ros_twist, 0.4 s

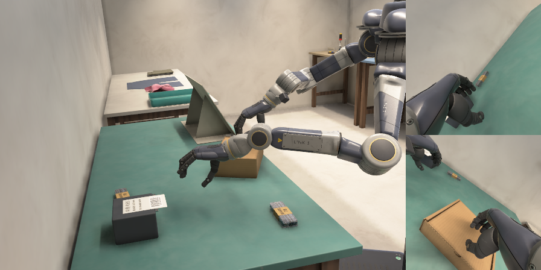R 523 81 115, 14 3 -99, 96 23 15, 32, tips 16 29 123, 21 74 125, 4 78 125, -13 76 122, -27 78 109. L 645 393 87, 47 11 -88, -88 2 -47, 51, tips 15 -13 125, 21 -80 126, 4 -78 125, -12 -79 122, -28 -89 109. Base. Camera 333 1348 533, 27 -92 -30, -96 -26 -7

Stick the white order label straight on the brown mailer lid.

right_twist: {linear: {x: 0.094, y: -0.111, z: 0.026}, angular: {x: 0.00, y: -0.03, z: 0.87}}
right_gripper: {position: 0.014}
right_thumb: {thumb_x: 0.000, thumb_y: 0.035, thumb_z: -0.002}
right_index: {index_x: 0.000, index_y: -0.040, index_z: 0.000}
right_middle: {middle_x: 0.000, middle_y: -0.047, middle_z: 0.000}
right_ring: {ring_x: 0.000, ring_y: -0.026, ring_z: 0.000}
right_little: {little_x: 0.000, little_y: -0.028, little_z: 0.001}
left_twist: {linear: {x: 0.018, y: 0.131, z: -0.002}, angular: {x: 0.29, y: -0.36, z: 0.74}}
left_gripper: {position: 0.038}
left_thumb: {thumb_x: 0.000, thumb_y: -0.005, thumb_z: 0.000}
left_index: {index_x: 0.000, index_y: 0.015, index_z: 0.000}
left_middle: {middle_x: 0.000, middle_y: 0.009, middle_z: 0.000}
left_ring: {ring_x: 0.000, ring_y: 0.011, ring_z: 0.000}
left_little: {little_x: 0.000, little_y: 0.000, little_z: 0.000}
cmd_vel: {linear: {x: 0.000, y: 0.000}, angular: {z: 0.000}}
